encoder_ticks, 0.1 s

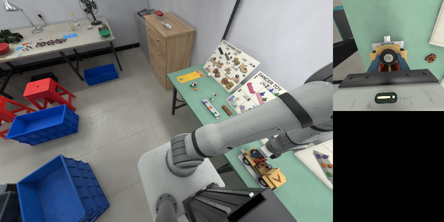R joints 110 33 121 0 26 -110, -90 -419 84, 0 -1 -100, 0 -100 1, 47. Torso joints 537. Base. Camera -12 120 757, 51 -24 -83, -42 -91 0
3297,2421,3428,2054,2339,795,47,537,0,0,2048

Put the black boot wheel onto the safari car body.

3297,2424,3428,2054,2336,795,60,537,0,0,2048
